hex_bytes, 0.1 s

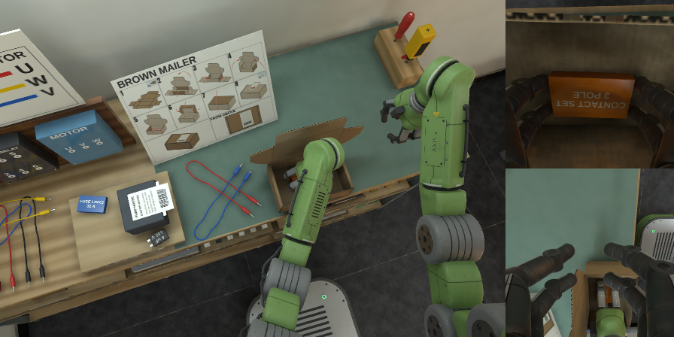R 366 872 400, -2 100 8, 26 9 -96, 30, tips 18 -23 147, 18 23 147, -18 23 146, -18 -23 146. L 163 1072 315, -2 100 7, -97 0 -26, 86, tips 18 53 147, 18 -49 146, -18 -50 147, -18 52 146. Base. Camera 1092, 0 95 31, 100 0 0

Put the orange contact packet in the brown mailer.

800800800800800800C2E8008008008008008008008008008008008008008008008008008003BD800800800800800800800800800800800800800800800
